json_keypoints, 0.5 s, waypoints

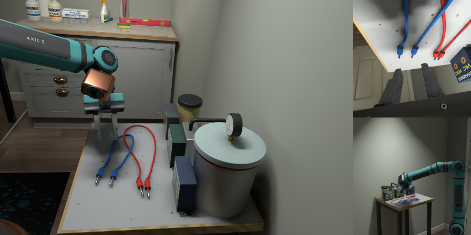R 484 256 94, 28 -62 -74, 91 41 0, 34. Camera 700 -333 517, -4 87 -49, 99 9 9
{"arm": {"points": [450.7, 330.1, 182.7, 459.4, 244.9, 94.4, 508.3, 266.9, 94.4]}}

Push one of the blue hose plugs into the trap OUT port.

{"arm": {"points": [493.3, 302.3, 118.0, 489.7, 206.7, 40.8, 541.8, 219.6, 41.1]}}
